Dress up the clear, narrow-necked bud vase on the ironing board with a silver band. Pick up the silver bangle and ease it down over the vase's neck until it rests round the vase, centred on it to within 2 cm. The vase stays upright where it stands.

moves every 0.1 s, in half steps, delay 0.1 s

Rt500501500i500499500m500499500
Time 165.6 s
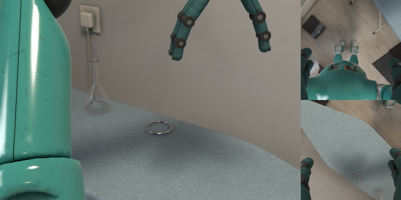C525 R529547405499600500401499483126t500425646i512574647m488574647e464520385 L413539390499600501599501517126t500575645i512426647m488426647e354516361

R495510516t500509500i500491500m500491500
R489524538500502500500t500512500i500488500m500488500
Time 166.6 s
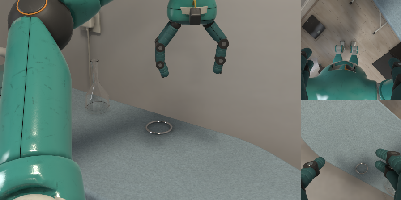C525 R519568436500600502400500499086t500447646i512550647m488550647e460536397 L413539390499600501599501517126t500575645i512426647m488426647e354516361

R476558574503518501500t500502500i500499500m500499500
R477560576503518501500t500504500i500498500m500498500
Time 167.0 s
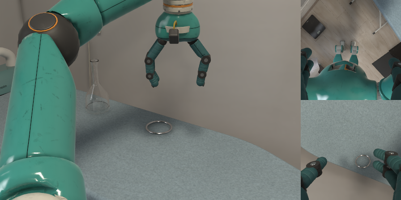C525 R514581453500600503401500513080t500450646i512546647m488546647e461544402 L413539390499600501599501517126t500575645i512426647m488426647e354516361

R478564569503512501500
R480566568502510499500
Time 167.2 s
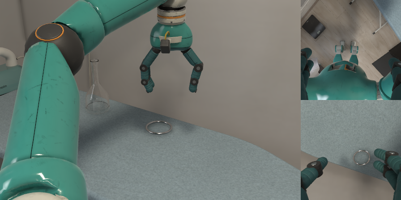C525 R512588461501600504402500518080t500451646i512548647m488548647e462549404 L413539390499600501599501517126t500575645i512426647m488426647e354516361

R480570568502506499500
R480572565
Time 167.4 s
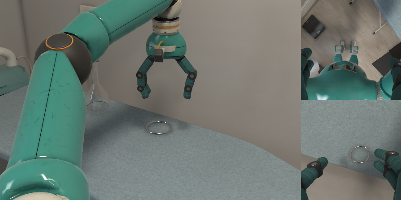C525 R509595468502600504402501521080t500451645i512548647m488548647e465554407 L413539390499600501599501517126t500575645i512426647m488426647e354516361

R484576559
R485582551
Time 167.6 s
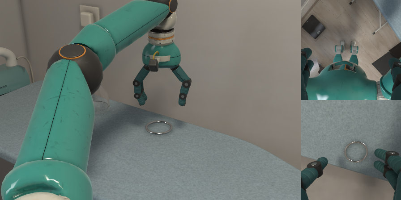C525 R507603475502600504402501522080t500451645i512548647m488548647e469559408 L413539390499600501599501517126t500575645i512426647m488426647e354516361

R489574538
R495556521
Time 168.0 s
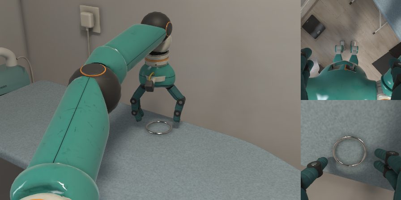C525 R505618482502600504402501522080t500451645i512548647m488548647e476568410 L413539390499600501599501517126t500575645i512426647m488426647e354516361

hold
Rt500501500
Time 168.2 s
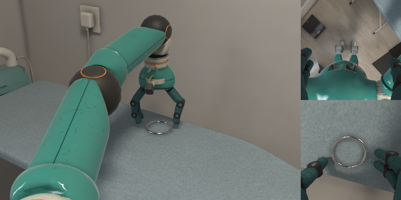C525 R505619482502600505402500522080t500451645i512548647m488548647e476569411 L413539390499600501599501517126t500575645i512426647m488426647e354516361

R501502497501500502500t500503500i500498500m500498500
R503506496t500512500i500492500m500492500
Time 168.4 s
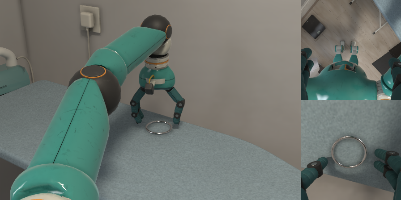C525 R505619482501600505402500522080t500451645i512548647m488548647e476569411 L413539390499600501599501517126t500575645i512426647m488426647e354516361

R502510495t500503500i500498500m500498500
R501512497t500512499i500491499m500491499
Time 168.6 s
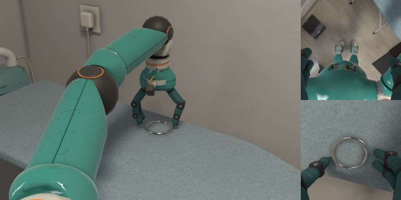C525 R506619482501600505402500522070t500457646i512544647m488544647e475569411 L413539390499600501599501517126t500575645i512426647m488426647e354516361

R500512500t500496500i500501500m500501500
R500510500i500502500m500502500
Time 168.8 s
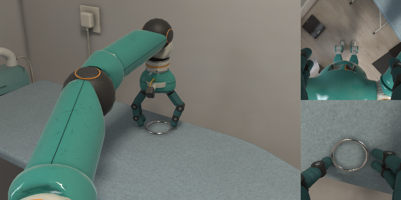C525 R506621481501600505402500522063t500461645i512541646m488541646e474570411 L413539390499600501599501517126t500575645i512426647m488426647e354516361

R500510500
R500512500
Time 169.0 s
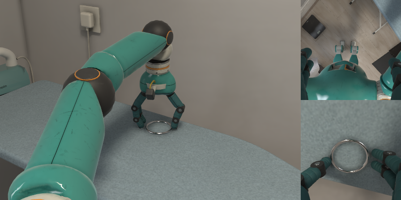C525 R506622481501600505402500522070t500456646i512544647m488544647e473571411 L413539390499600501599501517126t500575645i512426647m488426647e354516361

R500512500
R500500500
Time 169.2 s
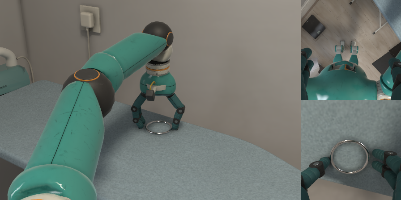C525 R505622481500600506402499522072t500455646i512544646m488545647e473571411 L413539390499600501599501517126t500575645i512426647m488426647e354516361

hold
hold
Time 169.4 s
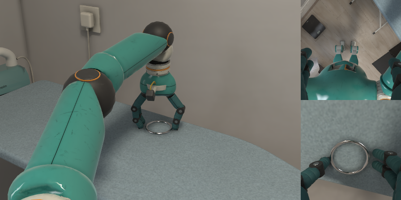C525 R506622481500600505402499522073t500455646i512545647m488545647e474571411 L413539390499600501599501517126t500575645i512426647m488426647e354516361

hold
hold
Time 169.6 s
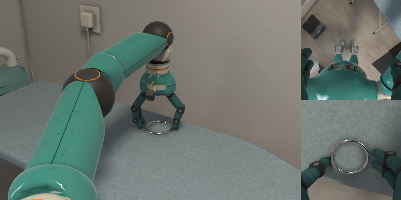C525 R505622481500600505402499522073t500455646i512545647m488545647e473571411 L413539390499600501599501517126t500575645i512426647m488426647e354516361

hold
R500498500
R500496500t500504500i500496500m500496500
R500496500t500505500i500495500m500495500
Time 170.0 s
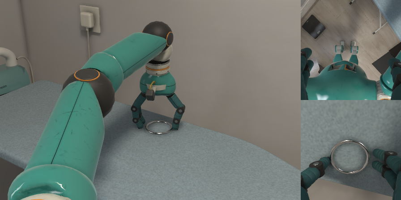C525 R506622481501600505402499522073t500455646i512545647m488545647e473571411 L413539390499600501599501517126t500575645i512426647m488426647e354516361

Rt500505500i500495500
Rt500505500i500495500m500495500
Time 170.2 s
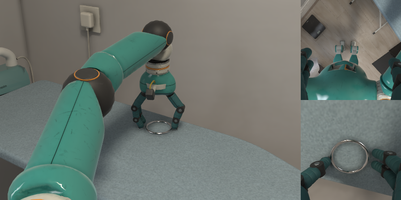C525 R506622481501600505402500522068t500457646i512543647m488542647e473571411 L413539390499600501599501517126t500575645i512426647m488426647e354516361

Rt500505500i500495500m500495500
Rt500505500i500495500m500495500
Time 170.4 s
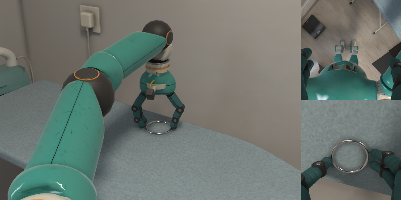C525 R506621481501600505402500522063t500460646i512540647m488540647e473571411 L413539390499600501599501517126t500575645i512426647m488426647e354516361

R500500500t500499500i500495500m500495500
Rt500499500i500501500m500495500
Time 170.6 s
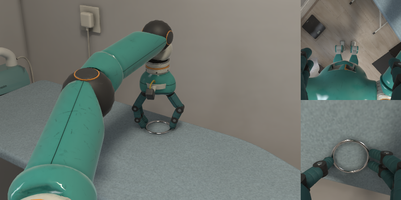C525 R506621481501600505402500522058t500462646i512538647m488537647e473571411 L413539390499600501599501517126t500575645i512426647m488426647e354516361

Rm500495500
Ri500502500m500495500
Rm500495500
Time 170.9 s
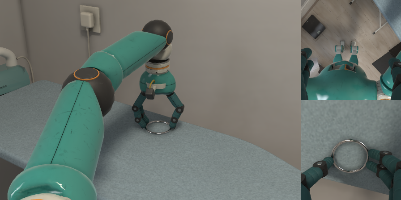C525 R505621481501600505402500522057t500461646i512538647m488533647e473570411 L413539390499600501599501517126t500575645i512426647m488426647e354516361

Rt500501500i500499500m500499500
Rt500514498i500490499m500491498
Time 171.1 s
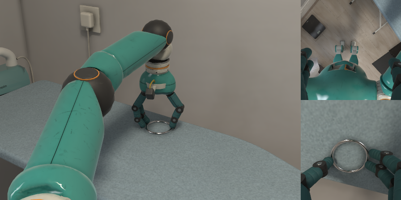C525 R505621481501600505402499522057t500461646i512538647m488532647e473570411 L413539390499600501599501517126t500575645i512426647m488426647e354516361

Rt500526493i500480496m500481495
Rt500533489i500474494m500474492
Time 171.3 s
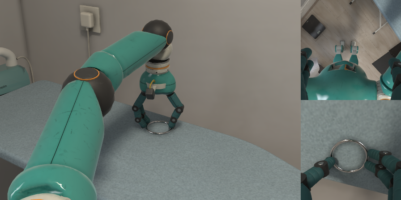C525 R506621481501600505402500522050t500465645i512533646m488531647e473570411 L413539390499600501599501517126t500575645i512426647m488426647e354516361

Ri500478494
Rt500531489
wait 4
Re498512501
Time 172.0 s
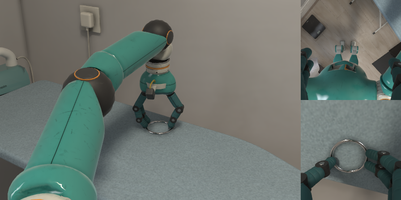C525 R506621481501600505402499522049t500466645i512533646m488531647e473570411 L413539390499600501599501517126t500575645i512426647m488426647e354516361

hold
R500500500
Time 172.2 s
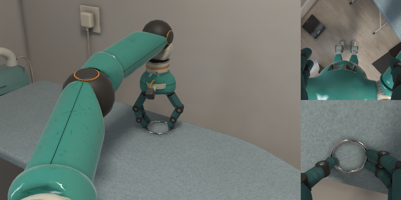C525 R506621481501600505402499522049t500466645i512533646m488531647e473571411 L413539390499600501599501517126t500575645i512426647m488426647e354516361

R500496500
R500490500
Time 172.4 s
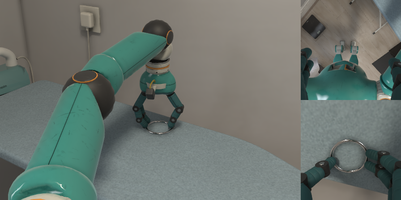C525 R506621481501600505402499522049t500466645i512533646m488531647e473572411 L413539390499600501599501517126t500575645i512426647m488426647e354516361

R498480501
R496462502502500499500
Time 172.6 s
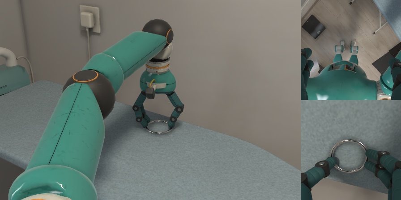C525 R506620481501600505402500522049t500466645i512533646m488531647e473571411 L413539390499600500599501517126t500575645i512426647m488426647e354516361

R493442504504498500500
R485424506511496499500
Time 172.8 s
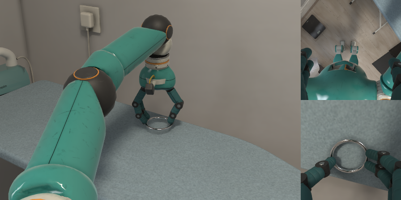C525 R505617481501600506402500522049t500466645i512533646m488531647e474569411 L413539390499600500599501517126t500575645i512426647m488426647e354516361

R475414509517492498500
R466414514523488497500
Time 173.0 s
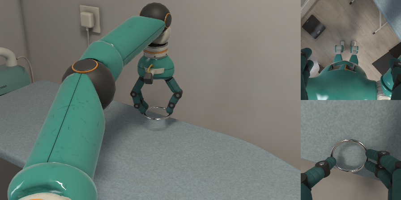C525 R504609482501600509402499520049t500466645i512533646m488531647e473565410 L413539390499600500599501517126t500575645i512426647m488426647e354516361

R463420515526488497500e441470488
R459430517529488498500e438474486
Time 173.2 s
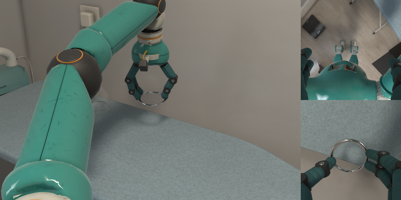C525 R500599484502598518401499516049t500466645i512533646m488531647e467560409 L413539390499600501599501517126t500575645i512426647m488426647e354516361

R456438519530486497500e433478481
R451444519529486496500e440484485
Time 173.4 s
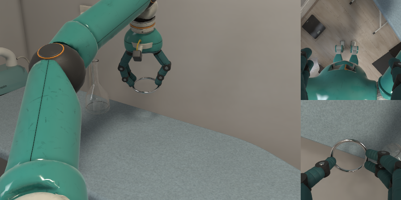C525 R496591486501596528401498511049t500466645i512533646m488531647e460557407 L413539390499600500599501517126t500575645i512426647m488426647e354516361

R445448525529488496500e444494485
R436454530529488498500
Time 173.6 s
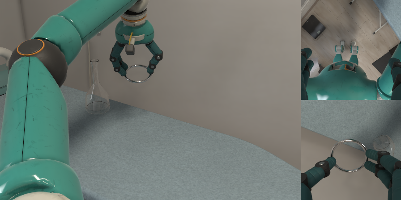C525 R491585488501592539400498506049t500466645i512533646m488531647e453556405 L413539390499600501599501517126t500575645i512426647m488426647e354516361

R428460534526488497500
R421470538521490498500
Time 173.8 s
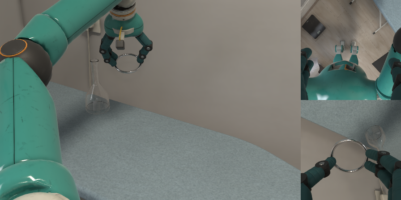C525 R484580492500587549400499501049t500466645i512533646m488531647e448555403 L413539390499600500599501517126t500575645i512426647m488426647e354516361

R421482538515494499500
R432494534
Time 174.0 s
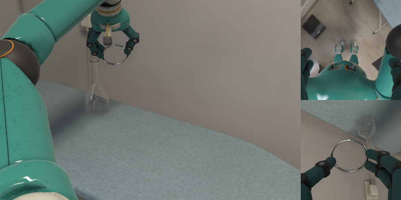C525 R476576496498583556400500497049t500466645i512533646m488531647e443555402 L413539390499600501599501517126t500575645i512426647m488426647e354516361

R448502526503498501500
R473502512
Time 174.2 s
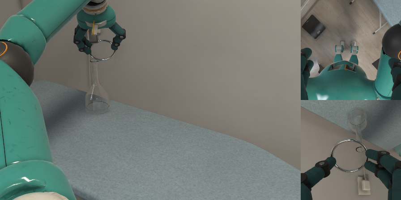C525 R468575500498581558400500496049t500466645i512533646m488531647e442555402 L413539390499600501599501517126t500575645i512426647m488426647e354516361

R491500505
hold
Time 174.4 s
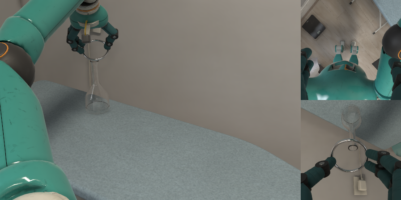C525 R464575501498581558400500496049t500466645i512533646m488531647e442556402 L413539390499600501599501517126t500575645i512426647m488426647e354516361

hold
R496502518
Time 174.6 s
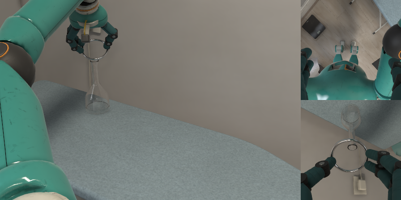C525 R464575501497581559400500496049t500466645i512533646m488531647e442556402 L413539390499600501599501517126t500575645i512426647m488426647e354516361

R491510534
R494532531497500499500
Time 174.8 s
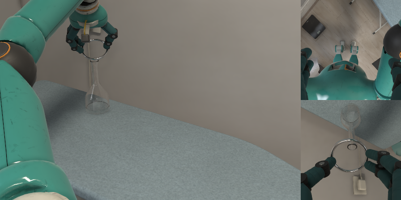C525 R464575503497581559400500496049t500466645i512533646m488531647e444556402 L413539390499600501599501517126t500575645i512426647m488426647e354516361

R496554518496500500500
R498566508494500501500
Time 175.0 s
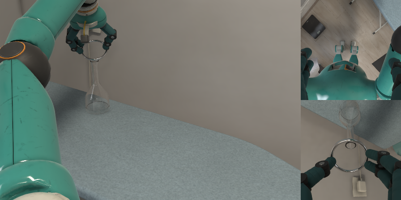C525 R463578507498582558400500496049t500466645i512533646m488531647e449557404 L413539390499600501599501517126t500575645i512426647m488426647e354516361

R497570504491500500500
R499570503491500500500
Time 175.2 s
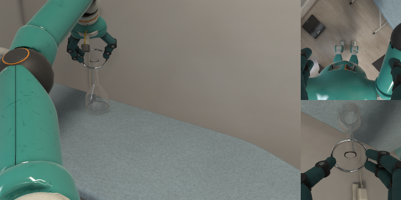C525 R463586507498583556400500496049t500466645i512533646m488531647e449560405 L413539390499600501599501517126t500575645i512426647m488426647e354516361

R502568499491500500500
R501558493493500499500
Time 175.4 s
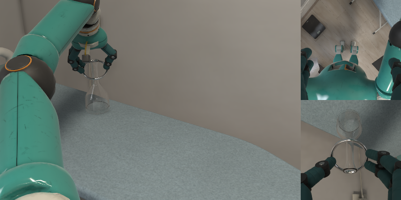C525 R462593508498585553400500496049t500466645i512533646m488531647e449564406 L413539390499600501599501517126t500575645i512426647m488426647e354516361

R499546489493500499500
R500534491493500499500
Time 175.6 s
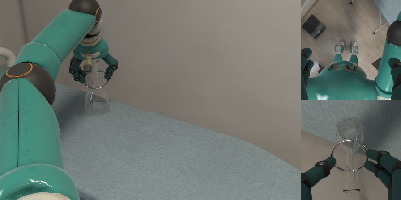C525 R463600507498586550400500496049t500466645i512533646m488531647e448567407 L413539390499600501599501517126t500575645i512426647m488426647e354516361

R503526496495500498500
R500514500497500499500
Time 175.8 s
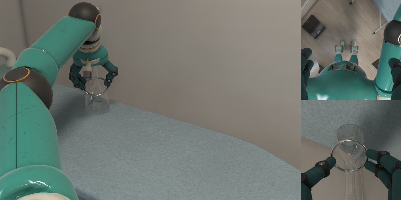C525 R463604506498588548400500496049t500466645i512533646m488531647e447569407 L413539390499600501599501517126t500575645i512426647m488426647e354516361

hold
hold
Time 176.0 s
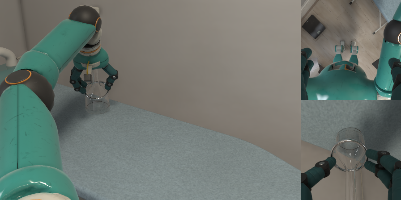C525 R463606506498588547400500496049t500466645i512533646m488531647e448570407 L413539390499600501599501517126t500575645i512426647m488426647e354516361

hold
hold
R502502499
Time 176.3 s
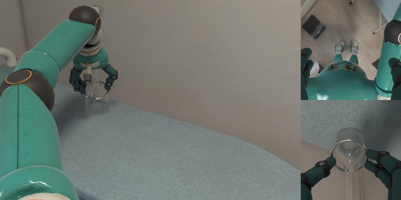C525 R463606506498588547400500496049t500466645i512533646m488531647e448570407 L413539390499600501599501517126t500575645i512426647m488426647e354516361

R502506499
R500508500
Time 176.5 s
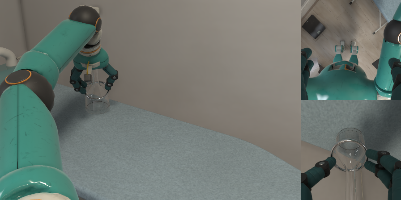C525 R463606506498588547400500496049t500466645i512533646m488531647e447570407 L413539390499600501599501517126t500575645i512426647m488426647e354516361

R498508501
R500508500
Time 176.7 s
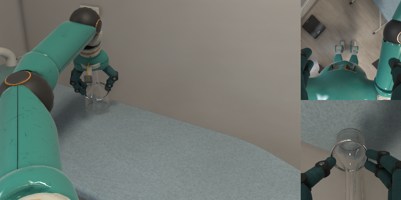C525 R463607506498588547400500496049t500466645i512533646m488531647e447570407 L413539390499600501599501517126t500575645i512426647m488426647e354516361

R500506500
R500504500
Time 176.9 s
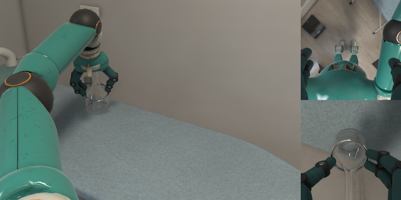C525 R463608506498588547400500496049t500466645i512533646m488531647e447571407 L413539390499600501599501517126t500575645i512426647m488426647e354516361

R500506500
R500506500
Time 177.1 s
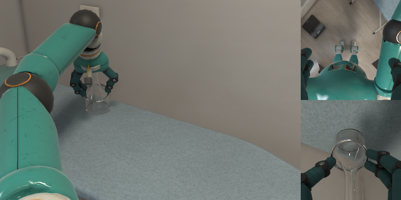C525 R463608506498588547400500496049t500466645i512533646m488531647e447571407 L413539390499600501599501517126t500575645i512426647m488426647e354516361

R500498500
hold
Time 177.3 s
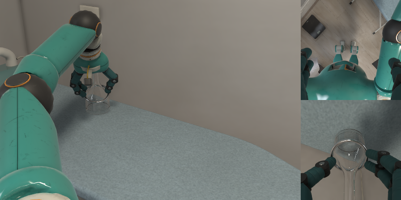C525 R463609506498588547400500496049t500466645i512533646m488531647e447571407 L413539390499600501599501517126t500575645i512426647m488426647e354516361

hold
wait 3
Rt500530489m500475492
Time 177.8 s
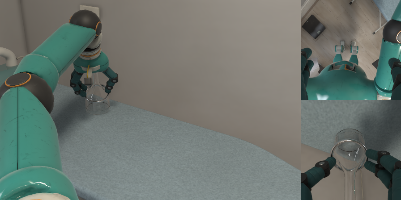C525 R463608506498588547400500496049t500466645i512533646m488531647e447571407 L413539390499600501599501517126t500575645i512426647m488426647e354516361

Rt500521494i500486497m500484496
Rt500504499i500499500m500499499
Rt500493501i500507501m500509500
Rt500491501i500509501m500510500
